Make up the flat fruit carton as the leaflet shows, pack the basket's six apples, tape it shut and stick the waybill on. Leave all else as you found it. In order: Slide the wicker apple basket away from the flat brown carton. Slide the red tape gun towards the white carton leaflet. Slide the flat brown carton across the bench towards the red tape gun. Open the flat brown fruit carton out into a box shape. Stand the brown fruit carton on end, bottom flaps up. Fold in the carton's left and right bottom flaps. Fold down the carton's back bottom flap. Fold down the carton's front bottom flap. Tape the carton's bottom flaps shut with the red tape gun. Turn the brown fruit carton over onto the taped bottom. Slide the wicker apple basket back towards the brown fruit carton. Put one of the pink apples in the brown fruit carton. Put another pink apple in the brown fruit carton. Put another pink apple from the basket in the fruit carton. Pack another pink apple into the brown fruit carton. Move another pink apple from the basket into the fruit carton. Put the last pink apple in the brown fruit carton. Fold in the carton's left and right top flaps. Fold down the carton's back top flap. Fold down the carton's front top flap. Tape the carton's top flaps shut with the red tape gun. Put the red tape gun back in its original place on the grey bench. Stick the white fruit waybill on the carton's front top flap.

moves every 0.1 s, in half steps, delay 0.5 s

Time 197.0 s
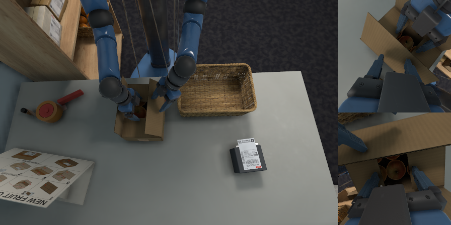C572 R456698317522598499496500400094e424645395 L479688319453583471448500585060e520650414

L496514500
hold
hold
R494466499499502497500
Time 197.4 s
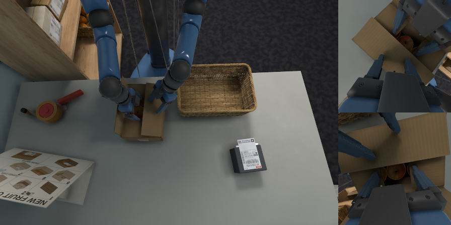C572 R457698317522598499496500400094e424645395 L475694319452583471448500585060e519650414

R488426497499508495460
R483404490495522485460
R477398484491538476460
R453414482489544471500
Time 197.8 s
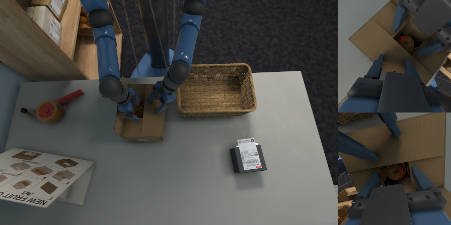C572 R457698317522598499496500400094e424645395 L475696319452583471448500585060e519650414

R424440479487546470500
R406478478486548469471
R402516478487546470500
R423548481488540472500
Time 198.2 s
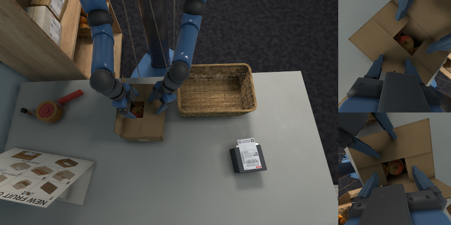C572 R454682316529595493483498401094e421646397 L475696319452583471448500585060e519650414

R454562483490534478500
R494544490494520487500
R528516495
R546502496
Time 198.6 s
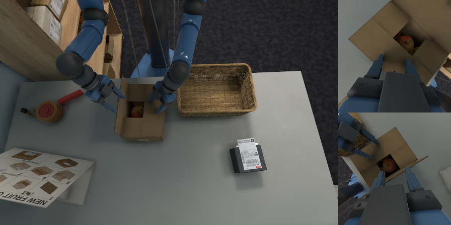C572 R440672313543587474453496412054e415648403 L475696319452583471448500585060e519650414

R550502497
R553510496
R555518497
R549526498
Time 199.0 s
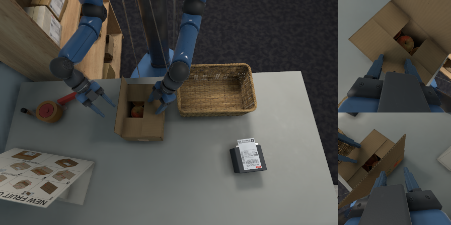C572 R429682309548577457433500426049e413650412 L475696319452583471448500585060e519650414

R542530499
R535532499
R529534498501500498500
R523532500
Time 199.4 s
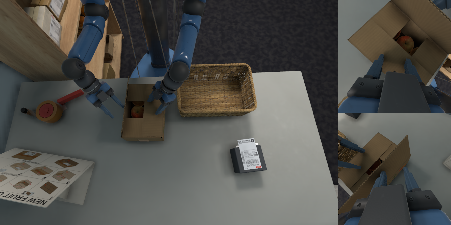C572 R439683309547577457433499426049e415650413 L475696319452583471448500585060e519650414

R519528499
R514524499 L500500500
R509522501 L495496504
L461496524500498500500
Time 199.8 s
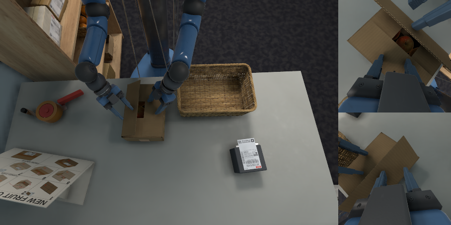C572 R447689309547577457433499426048e416650413 L475696319452583470448500585060e519650414

L428500544500496500500
L435504545
L458506533502498501500
L480512519
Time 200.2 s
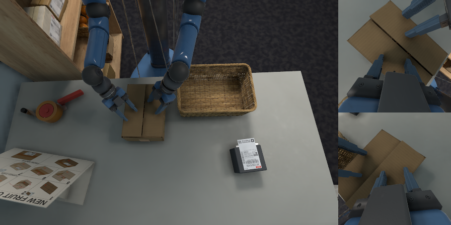C572 R450694308548577457433500426049e416650413 L475695319452583471448500585060e519650414

L494514506
R502508501 L499510502
hold
hold
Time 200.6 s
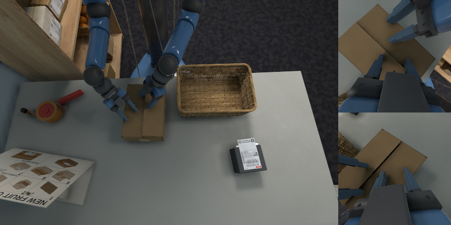C572 R451695308548576456433500426049e417650413 L463694327453583469446501584061e518651420

R481484510503512499507
R459466520504524500500
R434474522507540500500
R415500523508552498500
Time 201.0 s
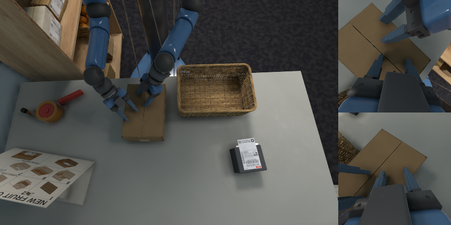C572 R451695308548576456433500426049e416650413 L461696328453583469446500584060e518651420

R400514521507558500500
R390520519507558500500
R381522519506558497500
R375524520505558499500
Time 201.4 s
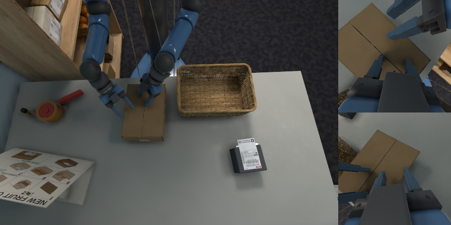C572 R445691311542577452424502435056e416651417 L461696328453583469446500584060e518651420

R371524523507558500500
R371522523507558500500
R373520524506560501500
R377518526505560503500
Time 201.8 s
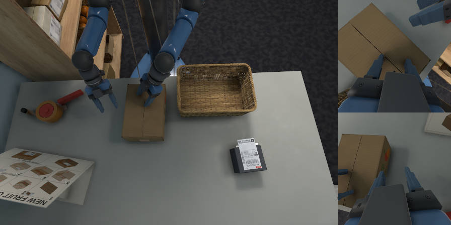C572 R418694317517580443402507480056e415652430 L461696328453583469446500584060e518651420

R384514530505560503500
R392512530506558501500
R403510532508558502500
R414510533508560502500
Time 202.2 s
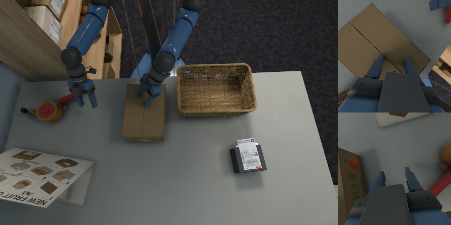C572 R394698321496583444402508519056e416652432 L461696328453583469446500584060e518651420

R426516536507560504500
R442518533507554504500
R469512521505532503500
R490504506502510501500
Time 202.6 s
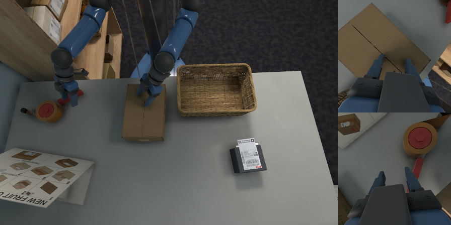C572 R367702329469585457423505564056e415652428 L461696328453583469446500584060e518651420

hold
hold
hold
hold
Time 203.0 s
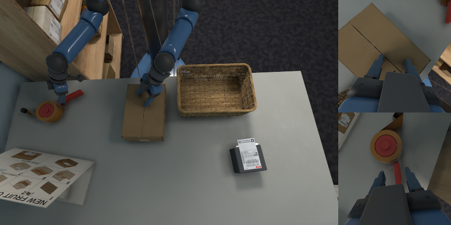C572 R355705336455586474451500587056e413652424 L461696328453583469446500584060e518651420

R501502498
hold
hold
R501500498
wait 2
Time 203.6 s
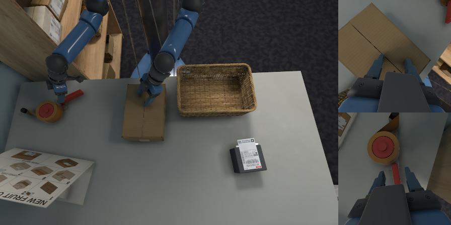C572 R354705336455586475452500588056e413652423 L461696328453583469446500584060e518651420

R498538499
R498572499501502498480
R500572500
R500554500
R500528500
R500508500
hold
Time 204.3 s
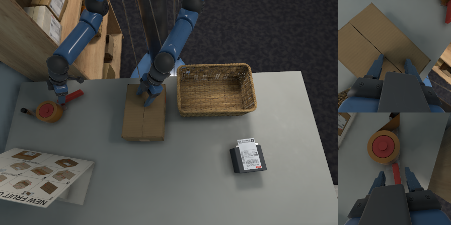C572 R354708336455586475452500588056e413652423 L461696328453583469446500584060e518651420

R500500500500500500464
hold
hold
hold
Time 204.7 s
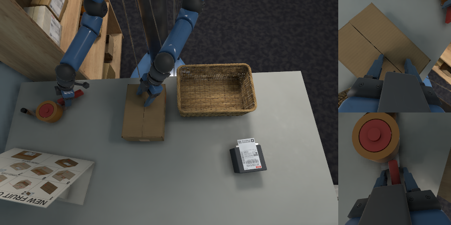C572 R354720336455586476453500588039e412651421 L461696328453583469446500584060e518651420

hold
hold
R495470497508500486500
R494438494514500471500
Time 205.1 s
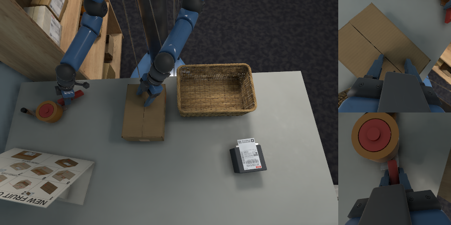C572 R354720336455586476453500588026e412651421 L461696328453583469446500584060e518651420

R507420481513500469500
R528418468509498473500
R556428451501498478500
R581444440494498483500
R591456435493500484500
R592460436493500480500
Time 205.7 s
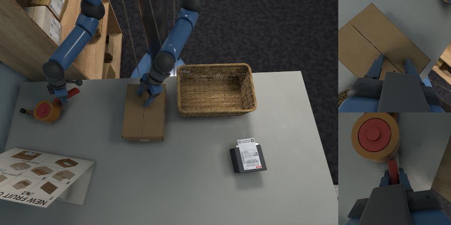C572 R354712335468593483453500588026e410651417 L461696328453583469446500584060e518651420

R592460436494500478500
R593460434494502478500
R594460432493504475500
R593460434494506474500
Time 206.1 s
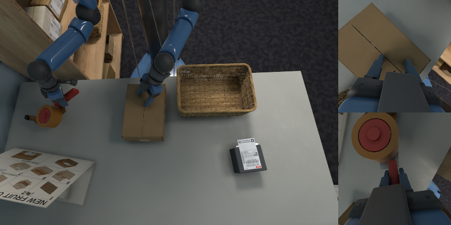C572 R371698323487598484453508588026e407649406 L461696328453583469446500584060e518651420

R592460436495506472500
R594458437496508470500
R596456438498510467500
R596456438501510466500
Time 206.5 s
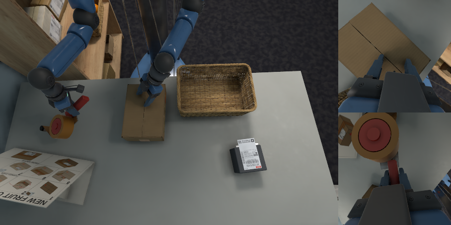C572 R392690308505598481457519588026e407645396 L461696328453583469446500584060e518651420

R595454439503510463500
R597454443507512460500
R600452447511512458500
R601452449514512455500
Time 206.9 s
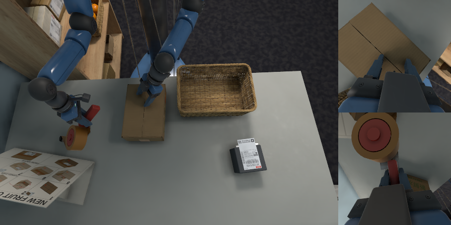C572 R413681295527594480468528590026e409640384 L461696328453583469446500584060e518651420

R603452453518510453500
R605452459520510454500
R610454466518508453500
R603460474515508458500
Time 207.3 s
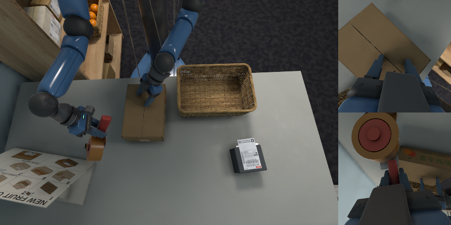C572 R435672283553583484484528595026e410631371 L461696328453583469446500584060e518651420

R562474485508506474500
R517488494
hold
hold
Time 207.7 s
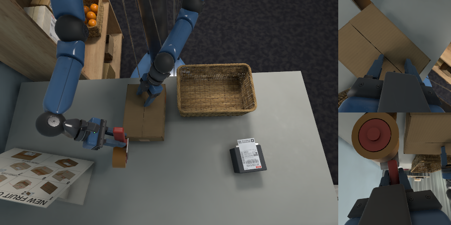C572 R456663275576564491497518598026e413622361 L461696328453583469446500584060e518651420

hold
hold
R495498516502500497500 L500510500
R490498533504500493500 L500512500
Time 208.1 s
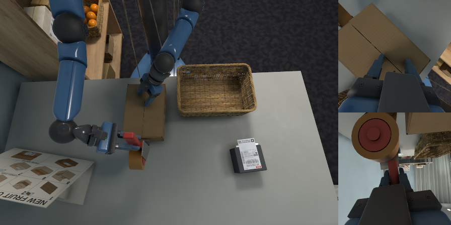C572 R467659272585551491503512599026e416615356 L461696328453583469446500584060e518651420

R491500536503500495500 L500514500
R497498526502500497500
R500502523
R503502523
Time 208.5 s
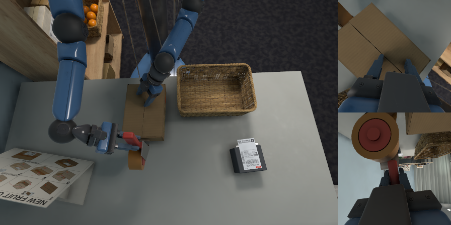C572 R467659272585551491503512599026e416615356 L461696328453583469446500584060e518651420

R503502515
hold
hold
R500502504
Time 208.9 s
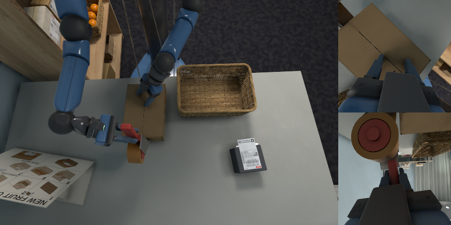C572 R466659279587549491504513599026e415624363 L461696328453583469446500584060e518651420

R500500504
R499486506509500501500
R500468507506500501500
R500456507503498499500
R501450505500498500500
R500452512496500500500
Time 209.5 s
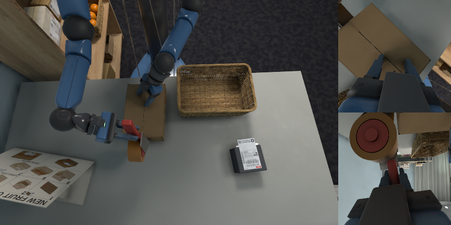C572 R466659281587548490503514599027e415627366 L461696328453583469446500584060e518651420

R499460525491500499500
R500482544489500498500
R502500561487500499500
R503510578482498499500
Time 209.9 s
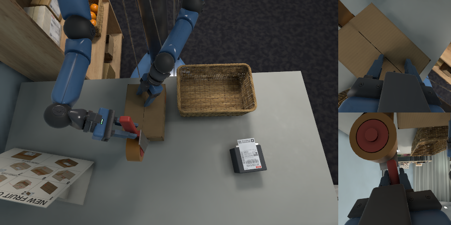C572 R466651282587548490503515599027e415628367 L461696328453583469446500584060e518651420

R504514593481498501500 L499512502
R504516601482498499500 L500510500
R504516601487498499500 L502506501503500499470
R502514580491498499500 L516494500
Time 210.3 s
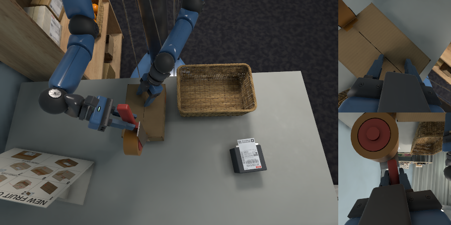C572 R466645289587548485504524597026e415633374 L461696328453582469446500584060e518651420

R504512558496500500500 L537484496
R504512546496500500500 L565484480500498500500
R504512549496498500500 L582496469
R504514558496498500500 L566510466
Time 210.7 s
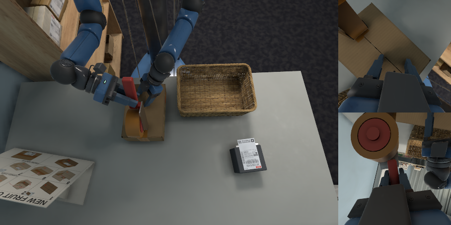C572 R467646310586545477503541591026e415645396 L461696328453583469446500584060e518651420

R502514568493500500500 L539518469
R500518583490500501500 L517518482
R501520598487500499500 L505516496
R505524611482500499500 L500520500
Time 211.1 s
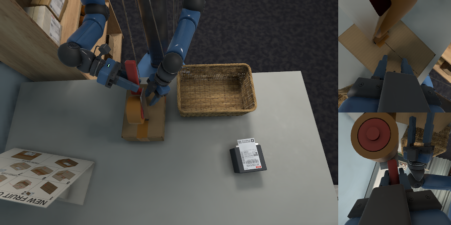C572 R467647323586543473503548588026e415650412 L472693325453583470445500584033e519651420

R507528620478498501500 L500522500
R506528614480498502500
R504526606484500500500
R503522599488498500500
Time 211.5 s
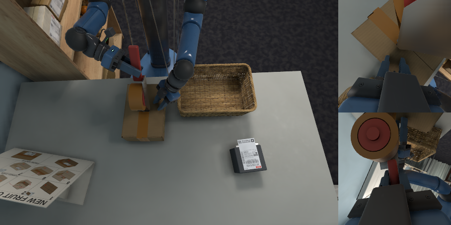C572 R467649340586540469503557582026e415652430 L479696320453583469445500584029e520650417

R504520590493498500500
R504514574496500500500
R503512559500500500500
R503514539
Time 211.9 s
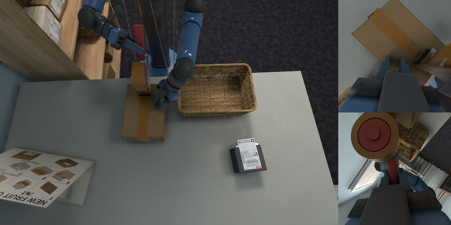C572 R468654366586534462503572570026e413645464 L479696320452582469445500584029e520650417

R502520520
R501524498496498500500
R500526484493500500500
R500530479490500501500
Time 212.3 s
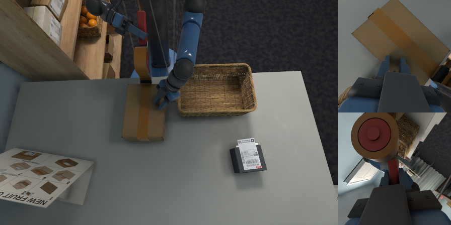C572 R469658388586532459502576565026e404628489 L479696320452582469445500584029e520650417

R499532481488500500500
R500524477491500499500
R500518477
R499514481493502500500
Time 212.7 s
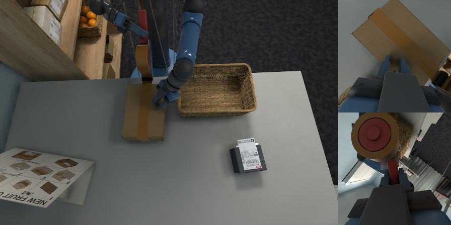C572 R469663390586531460502577564026e402627490 L479696320453582469445500584029e520650417

R500512488488502500500
R501506491
hold
hold
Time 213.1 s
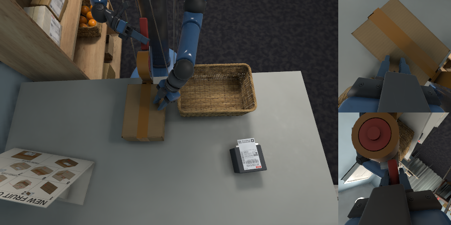C572 R469670386586530459502579561026e406631486 L479696320453582469445500584029e520650417

R502486501506500501500
R503478511521500500500
R502482520535500499500
R502486520543500497500
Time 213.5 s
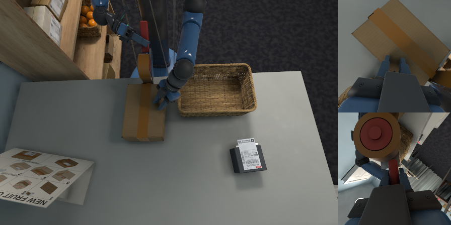C572 R469672386586529458502580560027e405631485 L479696320452582469445500584029e520650417

R501492514545500498500
R501496510542500499500
R501498503526500499500
hold
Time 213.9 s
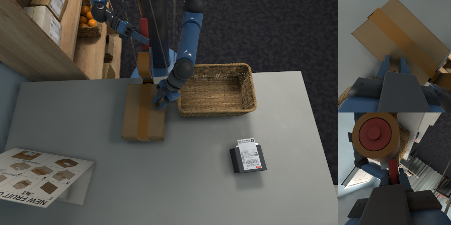C572 R469669389586536464502569572026e404630487 L479696320452582469445500584029e520650417

hold
R483476453509508501500 L501484498
R466454411522516501500 L501444498
R456452396532524505500 L500414496
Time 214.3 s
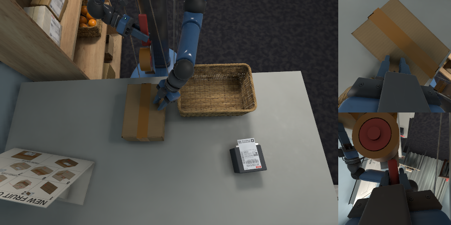C572 R469668393586545476502545590026e406632485 L479696320452582469445500584029e520650417

R453460401540532507500 L500416500
R445472406541538512500 L498448503
R438486411539538520500 L498484503
R427500410528536528500
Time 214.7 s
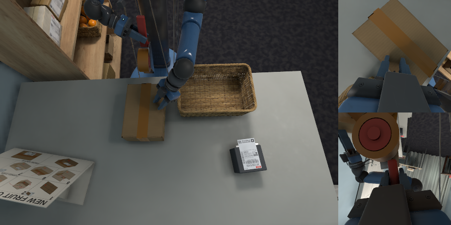C572 R466663383584548476507535593026e414638477 L479690320453583469445500583030e520650416

R418512406514532536500
R411520410495520545500
R413524418480506551500
R422524435471492550500
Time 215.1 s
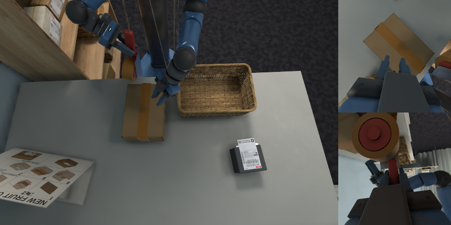C572 R454658363572565473530505595026e417649453 L479678320453583469445500583030e520650414

R433518448468480548500
R443514458468474548500
R450510462469470547500
R456508468471466546500
